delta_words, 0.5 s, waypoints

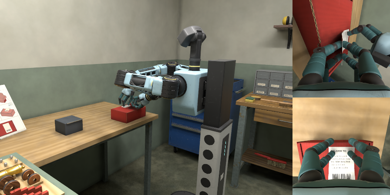R -152 411 1595, -27 94 20, 58 -1 81, 33, tips 19 -25 131, 19 25 131, -19 25 131, -19 -25 131. L -73 405 1538, -69 53 50, -43 -85 31, 0, tips 19 7 129, 19 -3 129, -19 -3 129, -19 7 130. Base. Camera 508, 1 22 97, 100 -2 0

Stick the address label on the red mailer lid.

R right 1 down 6 tipaway 0 open 1t499500500i500500499m500501500r500498502 L right 1 tipaway 0t500478487i500531476m500530477r500466475 B500500500
